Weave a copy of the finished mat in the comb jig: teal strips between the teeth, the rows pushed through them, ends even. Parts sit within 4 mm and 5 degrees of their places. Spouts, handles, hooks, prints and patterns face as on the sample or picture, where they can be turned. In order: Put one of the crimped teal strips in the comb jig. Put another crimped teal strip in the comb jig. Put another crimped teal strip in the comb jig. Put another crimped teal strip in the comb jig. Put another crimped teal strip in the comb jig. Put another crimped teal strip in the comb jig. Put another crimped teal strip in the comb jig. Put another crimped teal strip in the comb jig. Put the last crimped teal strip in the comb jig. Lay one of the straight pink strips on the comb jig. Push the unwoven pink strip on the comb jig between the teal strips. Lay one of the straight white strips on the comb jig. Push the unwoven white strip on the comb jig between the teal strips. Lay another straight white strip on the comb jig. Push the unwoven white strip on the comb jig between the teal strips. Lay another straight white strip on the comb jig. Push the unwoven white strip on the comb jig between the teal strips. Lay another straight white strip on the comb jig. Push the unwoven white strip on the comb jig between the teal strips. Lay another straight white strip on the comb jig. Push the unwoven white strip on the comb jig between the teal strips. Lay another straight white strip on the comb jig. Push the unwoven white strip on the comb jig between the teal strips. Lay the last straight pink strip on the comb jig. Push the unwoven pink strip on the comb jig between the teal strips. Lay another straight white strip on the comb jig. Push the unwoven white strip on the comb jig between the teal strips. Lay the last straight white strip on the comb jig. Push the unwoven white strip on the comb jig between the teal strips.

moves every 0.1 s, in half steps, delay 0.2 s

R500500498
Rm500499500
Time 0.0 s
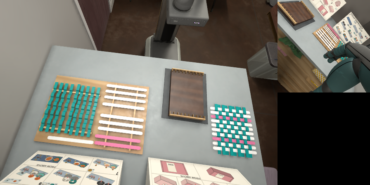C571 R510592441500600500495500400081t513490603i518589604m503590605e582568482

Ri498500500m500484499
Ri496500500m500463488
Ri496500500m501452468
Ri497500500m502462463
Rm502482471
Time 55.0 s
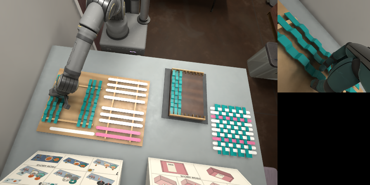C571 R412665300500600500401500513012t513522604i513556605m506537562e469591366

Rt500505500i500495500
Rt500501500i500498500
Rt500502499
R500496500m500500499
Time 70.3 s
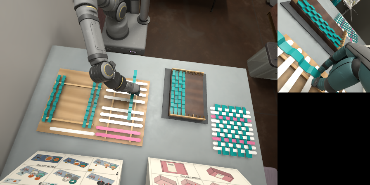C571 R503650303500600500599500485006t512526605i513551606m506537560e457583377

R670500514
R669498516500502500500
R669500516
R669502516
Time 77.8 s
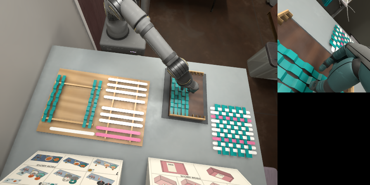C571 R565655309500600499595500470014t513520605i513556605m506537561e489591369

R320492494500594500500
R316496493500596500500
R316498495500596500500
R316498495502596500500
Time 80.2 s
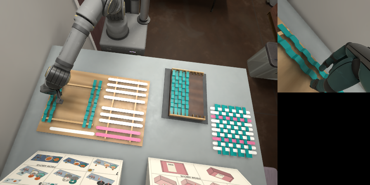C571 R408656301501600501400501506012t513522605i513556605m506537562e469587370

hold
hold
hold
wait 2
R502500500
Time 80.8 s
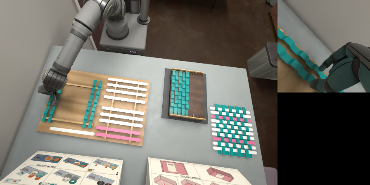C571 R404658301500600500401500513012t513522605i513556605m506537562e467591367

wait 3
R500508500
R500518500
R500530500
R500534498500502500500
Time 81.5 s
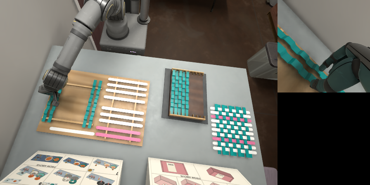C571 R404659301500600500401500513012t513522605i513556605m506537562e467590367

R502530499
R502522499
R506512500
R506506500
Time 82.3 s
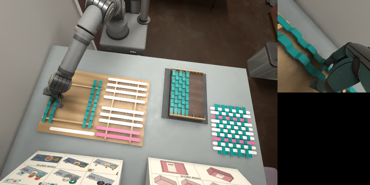C571 R405665301500600500401500514012t513522605i513556605m506537562e468593365

Rt500507499i500495500
Ri500495500
Rt499506500i500494500
Rt500502499i500497499
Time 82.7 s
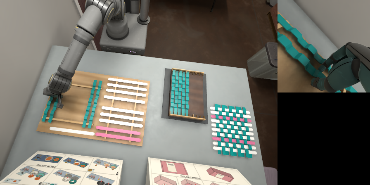C571 R405665301500600500401500514008t513525605i513554606m505537562e468593365

Rm500500499
R500498500
R500494500m500500498
R500486500
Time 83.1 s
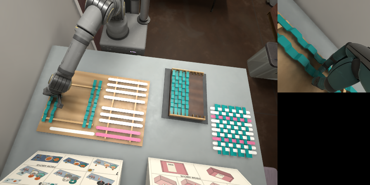C571 R405665301500600500401500514005t513527605i513552605m505537562e468593365

R498474500
R498466500
R498464500
R500470502
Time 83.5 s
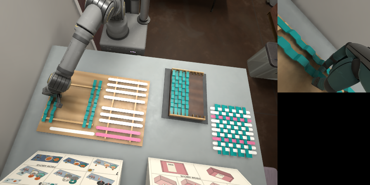C571 R405663301500600500401500514005t513527604i513552605m505537560e468592365

R500480500
R500488500
hold
hold
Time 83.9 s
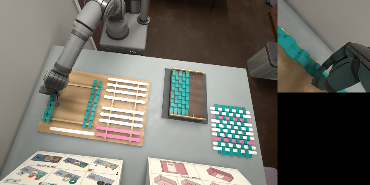C571 R405659301500600500401500514005t513527604i513552605m505537560e468591367

hold
R504488501500498500500
R512476501500492500500
R539462502500478500500
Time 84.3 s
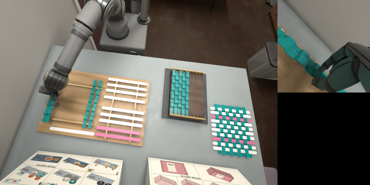C571 R405658301500600500401500514005t513527604i513552605m505537560e468591367

R572456502500462500500
R613460502500440500500
R646470504500424498500
R666482505500412498500
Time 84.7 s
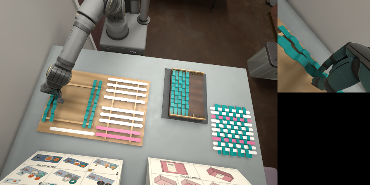C571 R411653301500600500400500502005t513527604i513552605m505537560e470586370

R676490505500408498500
R680496506500406500500
R680500504500406500500
R680500504500406498500
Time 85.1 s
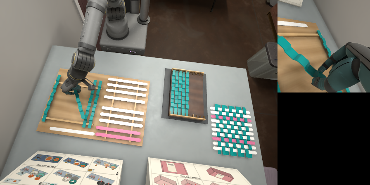C571 R436650302500600500410500457005t513527604i513552605m505537560e476576385

R678500504500406498500
R678500506500406498500
R678500506500406498500
R678500506500404498500
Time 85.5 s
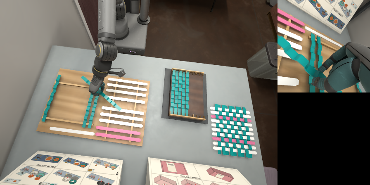C571 R464650303500600500442500419005t513527604i513552605m505537560e477571396

R678500504500406498500
R677498503500406498500
R679498502500406498500
R679500502500406498500
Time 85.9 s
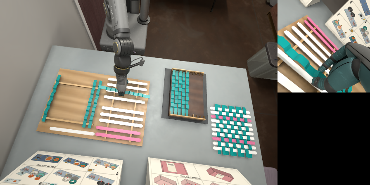C571 R489650304500600500482500402005t513527604i513552605m505537560e478570400

R679500502500406498500
R679500502500406498500
R679498502500404498500
R679498502501404496500
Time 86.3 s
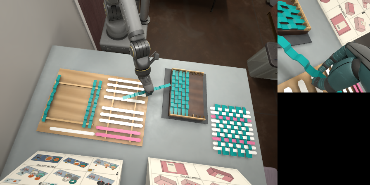C571 R516650305499600501532501405005t513527604i513552605m505537560e480571396

R679500502501404496500
R679504502501406496500
R675510503501408496500
R656520502501416496500
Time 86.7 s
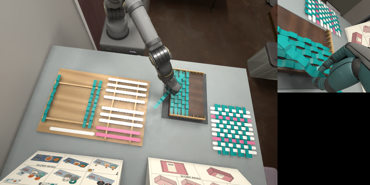C571 R548650306498600500578501438005t513527604i513552605m505537560e483577383

R631532502501428496500
R591538500501450496500
R554538499500470498500
R523528500
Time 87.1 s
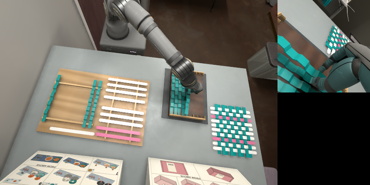C571 R570652307499600500596501474005t513527604i513552605m505537560e492592368

hold
hold
hold
hold
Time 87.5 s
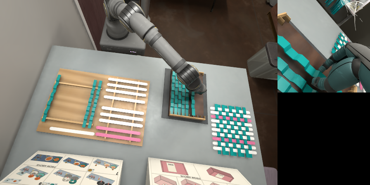C571 R577658307500600500599500487005t513527604i513552605m505537560e497601364

hold
R498498500
R496500499
R494506499499500498500
R494512499
R494516499
R496518499
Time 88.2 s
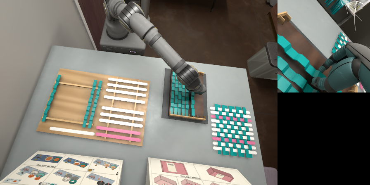C571 R577658307500600500599500487005t513527604i513552605m505537560e497601364

R498518501
R498514500
R498508500
R498504500
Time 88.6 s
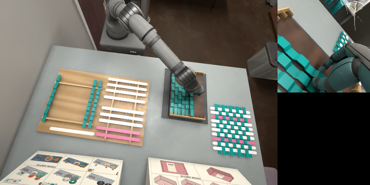C571 R576661307501600500599499487005t513527604i513552605m505537560e496601364

hold
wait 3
R496500501
hold
hold
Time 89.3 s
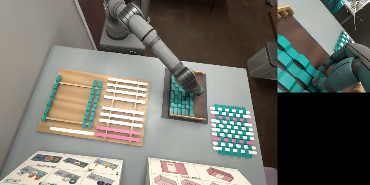C571 R576662307501600500599499487005t512527604i513552605m505537560e496602363

R498500501
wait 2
Rt501501500i500499500
Rt501500500i500499500
Rt500499500i500501500
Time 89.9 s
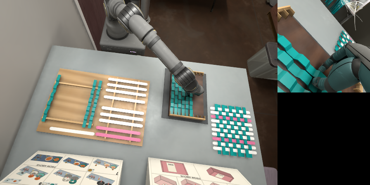C571 R576662307501600499599499487005t512527604i513552605m505537560e496601364

Rt500498500i500502500
Rt500497500i500503500
hold
Rt501496501
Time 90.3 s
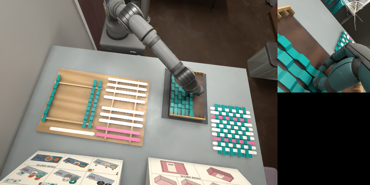C571 R576662307501600500599499487005t512527604i513554606m505537560e496601364

hold
R498492500i500500499
R498482500
R490470499t501497500
R478458498t501499500m500500501
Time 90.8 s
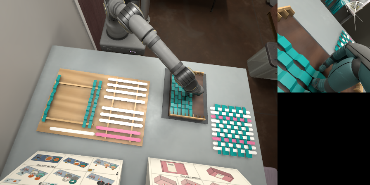C571 R576662307501600500599499487009t512525604i513555605m505537560e496601364

R448454495i500500501
R411460494t500501500m500500502
R376470491
R352480489
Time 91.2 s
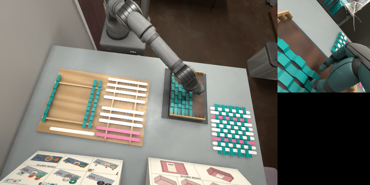C571 R574657307501600499599499487011t513523604i513555605m505537561e494599364

R338488488502500500500
R330494488
R327498489t500499500
R325500489
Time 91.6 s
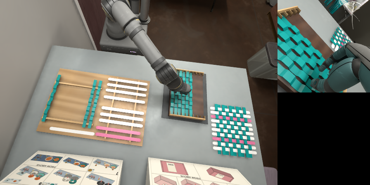C571 R554653305501600499599499486010t513524604i513555606m505537562e481590367

R327500489
R327498489
R328498488
R328498488
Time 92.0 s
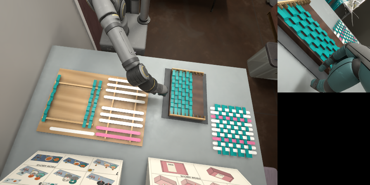C571 R527653303501600500599499486011t513523604i513555606m505537562e467586371

R326500487
R326500487
R327500489
R328500488
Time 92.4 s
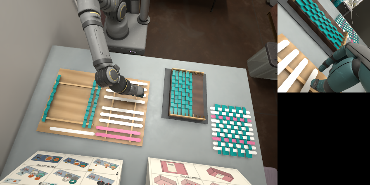C571 R501653301501600500599499487011t513523604i513555606m505537562e457585375

R330502488
R330506488
R340512488
R356520490501498502500
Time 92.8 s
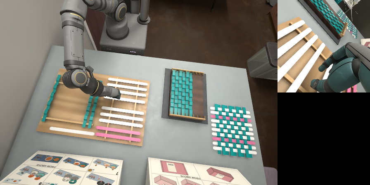C571 R474653298501600500599499487011t513523604i513555606m505537562e448589375

R388524492
R425528495
R459524498
R482516499
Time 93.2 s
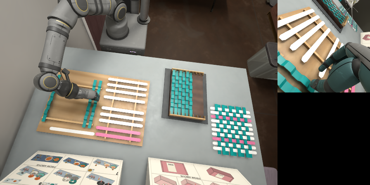C571 R451655296500600500599500487011t513523604i513555606m505537562e441597372

hold
hold
hold
R500500500
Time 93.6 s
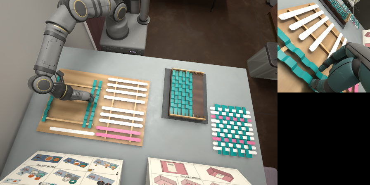C571 R446659296500600500599500488011t513523604i513555606m505537562e440600370

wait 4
R502498499
hold
hold
R500500500
hold
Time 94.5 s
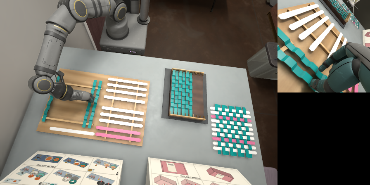C571 R446659296500600500599500488011t513523604i513555606m505537562e440600370

hold
R496508501
R494516500498502500500
R492526500
R494532500
R496532501
R498526501
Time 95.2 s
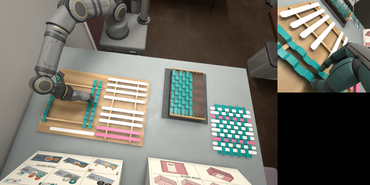C571 R445661296500600500599500487011t513523604i513555606m505537562e439601371

R500516500
R500508500
hold
Rt500503500i500496500
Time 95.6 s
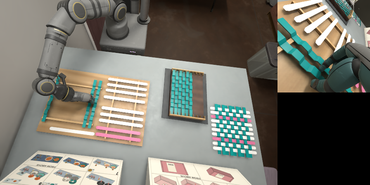C571 R445665296500600500599500487011t513523604i513555606m505537562e438602370

Rt500505500i500494500
Ri500493500
Rt500504500i501493500
Rt500501500i500496499
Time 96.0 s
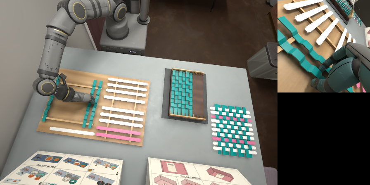C571 R445665296500600500599500487009t513524604i513554606m505537562e438602370

Rm500500499
R500498500t500502499m500500498
R500492500
R500486500
